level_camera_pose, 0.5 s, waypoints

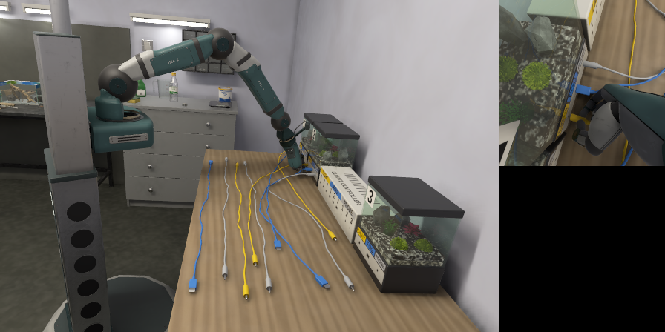R 261 462 1271, 52 54 66, 1 77 -64, 0, tips 16 36 107, 18 56 109, 7 45 62. Base. Camera 491, 3 35 94, 100 -8 0
R565615568552554566501577436000t500500500i500500500m500500500 B500500500

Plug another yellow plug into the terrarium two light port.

R569614569552553566502577436000t505525482i505476480
